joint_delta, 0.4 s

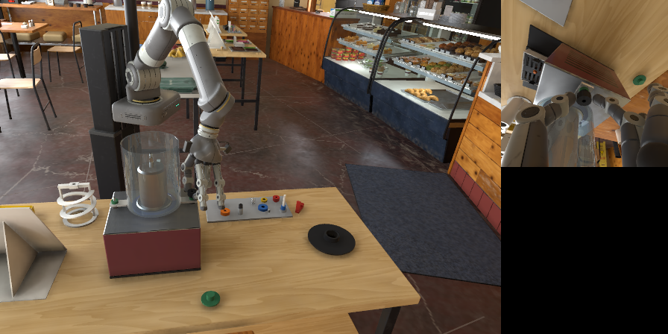R joints 35 42 -13 84 -27 62 -15, 462 -500 206, -18 -23 -96, 76 -65 2, 29, tips 0 -28 175, 30 113 166, 0 25 178, -30 112 167. Torso joints 773. Base. Camera 800 -1384 787, -16 87 -47, 97 21 6

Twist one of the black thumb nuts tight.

R514480521532496453436492t500504500i500512490m500496500r500513490 B500500500
